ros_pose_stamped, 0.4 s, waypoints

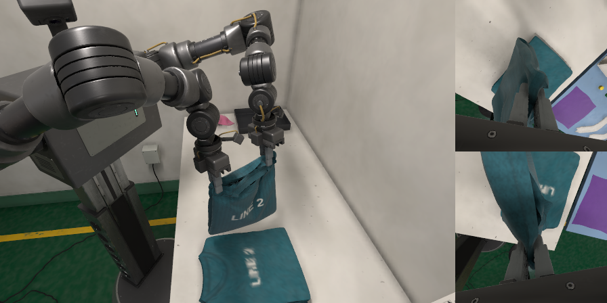R 446 26 382, 15 -8 -99, 88 -44 17, 10. L 535 196 384, 16 -7 -98, 88 -44 17, 9. Base. Camera 701 -367 875, -38 69 -61, 89 46 -3
right_pose: {position: {x: 0.4457, y: 0.0260, z: 0.3824}, orientation: {x: 0.848, y: 0.523, z: 0.045, w: 0.073}}
right_gripper: {position: 0.0097}
left_pose: {position: {x: 0.5348, y: 0.1958, z: 0.3845}, orientation: {x: 0.847, y: 0.525, z: 0.048, w: 0.073}}
left_gripper: {position: 0.0091}
base: {forward: 0.0000, left: 0.0000, turn_left: 0.000}

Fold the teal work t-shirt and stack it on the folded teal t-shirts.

right_pose: {position: {x: 0.4477, y: 0.0262, z: 0.3818}, orientation: {x: 0.846, y: 0.526, z: 0.050, w: 0.073}}
right_gripper: {position: 0.0055}
left_pose: {position: {x: 0.5359, y: 0.1966, z: 0.3848}, orientation: {x: 0.844, y: 0.528, z: 0.052, w: 0.074}}
left_gripper: {position: 0.0058}
